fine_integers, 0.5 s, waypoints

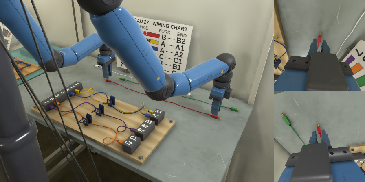R 539 -422 893, 0 0 -100, -100 1 0, 20. L 541 169 893, 0 0 -100, 100 4 0, 20. Base. Camera -378 -611 1534, 71 46 -53, 54 -84 0
53925,-42206,89303,22061,-22341,-40,1984,54100,16942,89282,21744,22662,-7,1984,0,0,0

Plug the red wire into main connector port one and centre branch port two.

54080,-42020,86523,22053,-22363,-9,1984,54198,16597,86497,21564,22836,-14,1984,2,8,3
